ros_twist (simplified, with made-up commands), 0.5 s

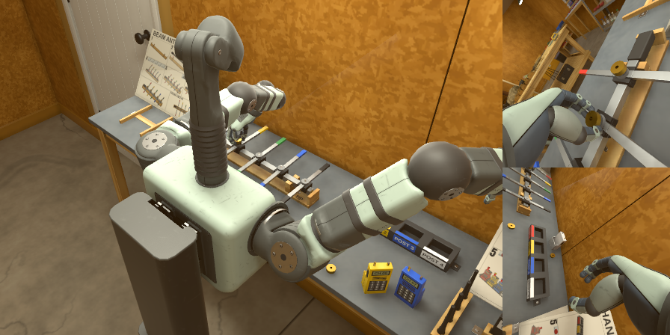R 526 -400 315, 1 -1 -100, 76 65 0, 35, tips 12 15 104, 20 63 105, 6 63 105, -9 34 55. L 498 379 93, -1 0 -100, 94 -34 -1, 22, tips 12 -21 105, 21 -56 106, 6 -56 106, -8 -34 55. Base. Camera -374 -527 1031, 55 53 -65, 69 -73 -2

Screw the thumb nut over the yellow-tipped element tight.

right_twist: {linear: {x: 0.000, y: -0.002, z: -0.001}, angular: {x: 0.00, y: 0.00, z: 0.00}}
right_gripper: {position: 0.035}
right_thumb: {thumb_x: 0.000, thumb_y: 0.000, thumb_z: 0.000}
right_index: {index_x: 0.000, index_y: 0.000, index_z: 0.000}
right_middle: {middle_x: 0.000, middle_y: 0.000, middle_z: 0.000}
right_ring: {ring_x: 0.000, ring_y: 0.000, ring_z: 0.000}
left_twist: {linear: {x: -0.003, y: 0.004, z: -0.002}, angular: {x: 0.00, y: 0.00, z: -0.98}}
left_gripper: {position: 0.004}
left_thumb: {thumb_x: 0.003, thumb_y: -0.023, thumb_z: -0.006}
left_index: {index_x: -0.003, index_y: 0.013, index_z: -0.004}
left_middle: {middle_x: 0.000, middle_y: 0.013, middle_z: -0.005}
left_ring: {ring_x: 0.000, ring_y: 0.000, ring_z: -0.004}
cmd_vel: {linear: {x: 0.000, y: 0.000}, angular: {z: 0.000}}
